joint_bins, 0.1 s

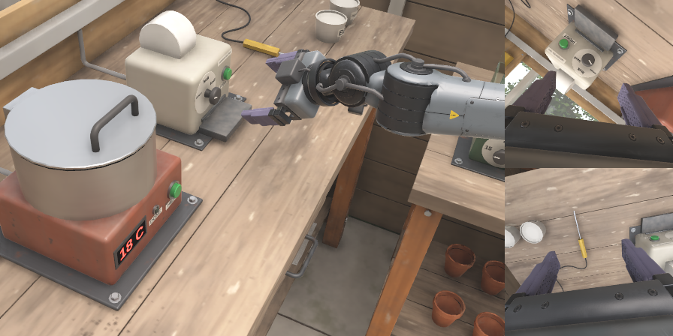R joints 92 16 -111 74 -71 7 149, 556 -108 1189, 0 0 -100, 0 100 0, 94. L joints -11 10 2 97 -26 -26 44, 523 220 1060, 79 -30 -54, 0 87 -49, 94. Torso joints 723. Camera 250 968 1584, 26 -70 -66, -91 -41 8

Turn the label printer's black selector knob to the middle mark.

128 128 128 129 128 128 129 255 138 126 124 113 132 132 123 146 128
